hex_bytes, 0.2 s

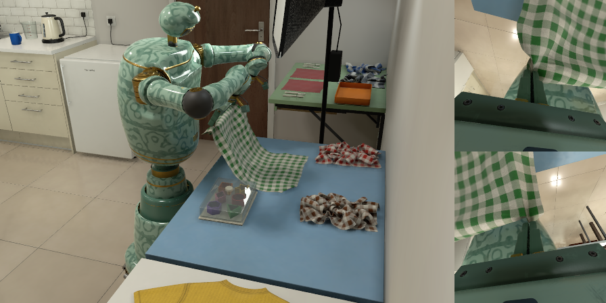R -70 609 1552, -48 86 15, -31 0 -95, 1. L 13 612 1796, -47 87 15, -32 0 -95, 2. Base. Camera 1638, -1 43 90, 100 2 0

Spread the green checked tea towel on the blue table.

82B8057B67F8891807FEA8298007B18098897FAFE6800800800
